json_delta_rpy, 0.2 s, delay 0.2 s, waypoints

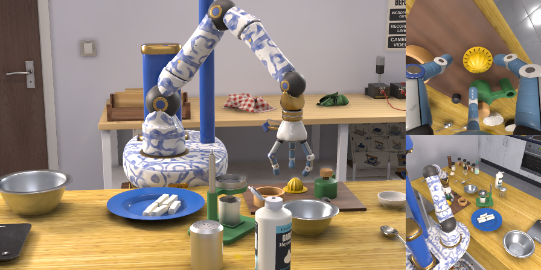R 312 369 77, 1 0 -100, -28 96 0, 76, tips 0 -46 147, 40 23 147, -40 23 146. Base. Camera 2168 -21 641, -97 7 -24, 7 100 -1

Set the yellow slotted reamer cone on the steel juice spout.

{"arm": {"position": {"x": 0.3, "y": 4.0, "z": -4.0}, "rotation": {"roll": 0.0, "pitch": 0.0, "yaw": -5.3}, "grip": 0.47, "thumb": {"thumb_x": 0.0, "thumb_y": 3.0, "thumb_z": 0.0}, "index": {"index_x": -3.0, "index_y": -1.0, "index_z": 0.0}, "middle": {"middle_x": 3.0, "middle_y": -1.0, "middle_z": 0.0}}, "base": {"forward": -0.1, "left": 0.1, "turn_left": 0.0}}
